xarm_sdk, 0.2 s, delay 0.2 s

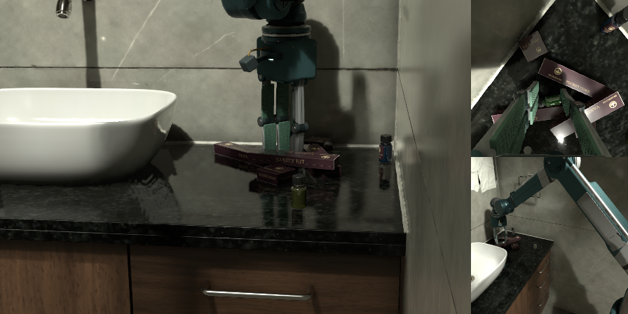R 965 412 25, 0 0 -100, -8 -100 0, 52. Camera 45 -712 400, 56 79 -26, 81 -58 -2
arm.set_servo_cartesian([965.3, 411.8, 25.4, -179.9, 0.0, -4.3])
arm.set_gripper_position(270)

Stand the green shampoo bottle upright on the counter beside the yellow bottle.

arm.set_servo_cartesian([966.0, 412.0, 30.4, -179.9, 0.0, -4.3])
arm.set_gripper_position(225)
